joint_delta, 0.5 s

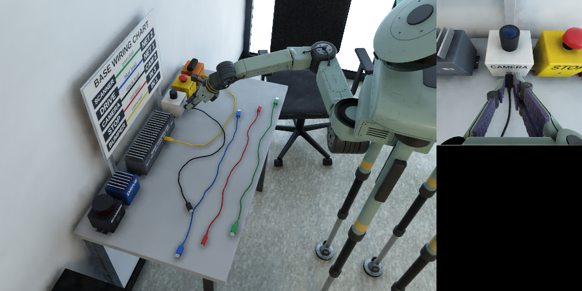R joints 72 98 -93 106 -107 54 41, 837 -157 51, 62 1 -78, 2 -100 0, 16. Torso joints 600. Base. Camera 350 918 1093, 22 -63 -74, -95 -32 0

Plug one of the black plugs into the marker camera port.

R482496497476498496492484 B500500500
